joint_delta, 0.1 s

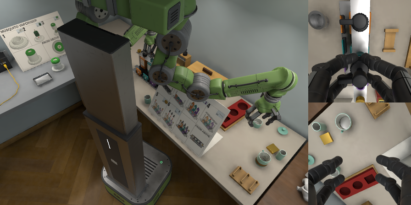R joints 69 -13 67 63 110 160 -90, 228 -579 236, 0 0 -100, -65 76 0, 56, tips 18 -36 146, 18 36 147, -18 36 147, -18 -36 146. L joints -10 -33 72 71 123 144 -64, 417 139 190, -1 0 -100, 96 -28 -1, 4, tips 19 9 145, 18 -10 146, -18 -11 146, -18 12 146. Torso joints 830. Base. Camera -528 -538 1039, 54 38 -75, 57 -82 -1

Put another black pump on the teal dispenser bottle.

R500501499500501500500501t500500500i500500500m500500500r500499500 L500512455518529462529496t500493497i500511496m500512495r500488495 B500500500
